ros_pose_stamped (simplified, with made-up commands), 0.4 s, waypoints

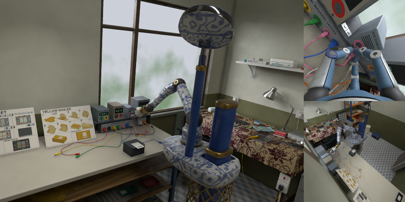R 742 35 149, 86 5 -50, 29 -86 42, 5, tips 0 -12 146, 5 3 142, -10 9 146. Base. Camera -876 1141 818, 75 -61 -26, -61 -79 9
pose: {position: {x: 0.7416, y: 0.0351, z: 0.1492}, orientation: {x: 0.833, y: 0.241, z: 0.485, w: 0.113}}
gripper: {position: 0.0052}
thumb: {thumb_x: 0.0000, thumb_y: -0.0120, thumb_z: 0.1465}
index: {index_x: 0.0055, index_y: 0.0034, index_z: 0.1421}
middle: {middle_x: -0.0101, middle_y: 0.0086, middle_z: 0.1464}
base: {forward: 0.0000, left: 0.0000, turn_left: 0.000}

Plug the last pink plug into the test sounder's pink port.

pose: {position: {x: 0.7444, y: 0.0355, z: 0.1492}, orientation: {x: 0.833, y: 0.240, z: 0.485, w: 0.116}}
gripper: {position: 0.0000}
thumb: {thumb_x: 0.0000, thumb_y: -0.0027, thumb_z: 0.1420}
index: {index_x: 0.0030, index_y: 0.0023, index_z: 0.1409}
middle: {middle_x: 0.0010, middle_y: -0.0015, middle_z: 0.1383}
base: {forward: 0.0000, left: 0.0001, turn_left: 0.000}
